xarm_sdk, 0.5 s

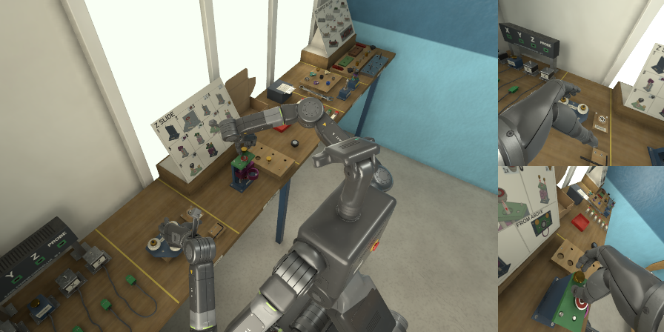R 560 -129 171, 0 0 -100, 14 -99 0, 36, tips 14 21 124, 25 72 125, 7 73 125, -10 42 59, -22 41 53. L 441 303 214, 49 -59 -64, -77 -64 0, 96, tips 15 12 123, 21 -106 124, 4 -106 125, -13 -107 122, -28 -104 102. Base. Camera -135 555 1145, 47 -48 -74, -73 -68 -2
right.set_servo_cartesian([559.9, -128.8, 171.3, 179.9, 0.0, 8.3])
right.set_gripper_position(323)
right.move_thumb(13.9, 21.0, 123.9)
right.move_index(24.9, 72.2, 124.8)
right.move_middle(6.9, 72.8, 125.1)
right.move_ring(-9.8, 42.0, 59.3)
right.move_little(-22.1, 40.8, 53.3)
left.set_servo_cartesian([440.7, 303.1, 213.5, 179.7, -50.0, -49.8])
left.set_gripper_position(850)
left.move_thumb(15.0, 12.0, 123.1)
left.move_index(21.1, -105.7, 124.2)
left.move_middle(4.0, -106.2, 125.3)
left.move_ring(-12.6, -106.9, 121.5)
left.move_little(-28.2, -104.4, 102.2)
base.move(0.0, 0.0, 0.0)

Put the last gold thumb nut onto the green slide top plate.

right.set_servo_cartesian([553.6, -145.6, 201.3, 180.0, -0.2, 9.6])
right.set_gripper_position(320)
right.move_thumb(14.9, 21.2, 124.0)
right.move_index(23.5, 73.1, 125.4)
right.move_middle(6.4, 72.8, 125.1)
right.move_ring(-9.8, 40.9, 64.9)
right.move_little(-21.6, 39.7, 57.9)
left.set_servo_cartesian([440.8, 303.1, 213.6, 179.9, -50.0, -50.0])
base.move(-0.1, 0.1, 0.0)
